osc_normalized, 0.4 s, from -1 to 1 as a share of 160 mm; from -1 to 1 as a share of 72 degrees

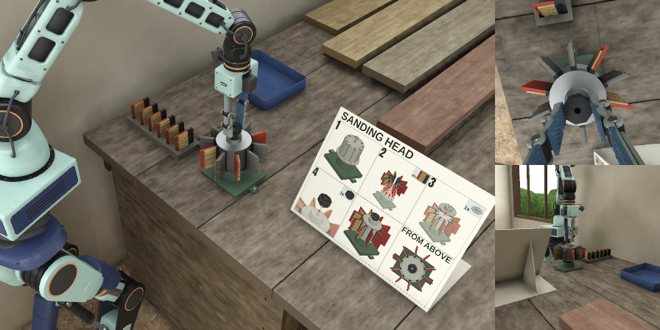R 418 -343 182, 0 3 -100, 99 -14 0, 36. Base. Camera -578 -928 1105, 65 35 -68, 50 -87 3

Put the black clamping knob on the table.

[-0.037, -0.044, 0.185, 0.000, 0.000, 0.000, 0.62, 0.000, 0.000, 0.000]
